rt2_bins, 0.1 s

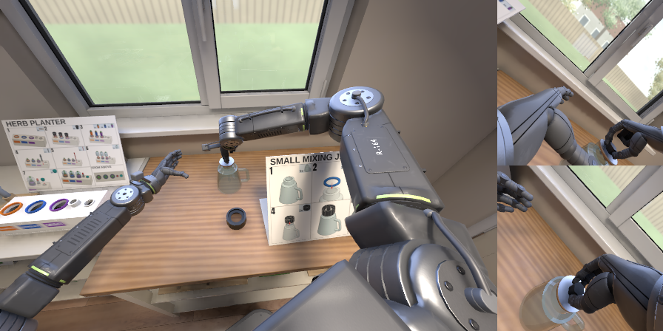R 601 -209 956, 0 0 -100, 97 -24 0, 16, tips 12 25 104, 20 53 106, 5 53 106, -8 34 55, -18 33 50. L 619 -64 983, -6 -100 -7, -100 6 0, 81, tips 13 31 89, 18 -110 90, 4 -111 91, -10 -111 88, -25 -104 72. Base. Head -29 43. Camera 127 -42 1375, 64 -36 -68, -49 -87 0

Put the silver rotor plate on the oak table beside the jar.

0 128 128 129 128 128 128 255 128 129 128 128 127 128 128 128 128 128 128 127 128 128 128 128 128 128 128 128 128 2 128 128 128 128 128 128 128 128 128 128 128 128 128 128 128 128 128 128 128 128
